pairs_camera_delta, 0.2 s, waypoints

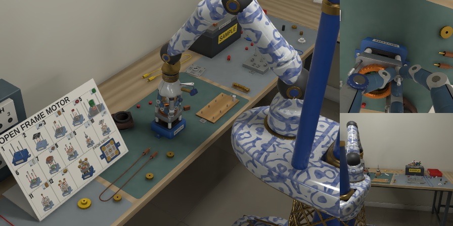R 1 -4 1872, -1 79 61, -80 36 -48, 7, tips 0 -9 147, 12 6 146, -10 6 146. Base. Camera 1257, 0 -79 -61

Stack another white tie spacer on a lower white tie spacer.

position x=+0 y=+0 z=+0 grip=-7 thumb thumb_x=+0 thumb_y=+6 thumb_z=-3 index index_x=-8 index_y=-5 index_z=-4 middle middle_x=+7 middle_y=-4 middle_z=-4 | base forward=+0 left=+0 turn_left=+0.0
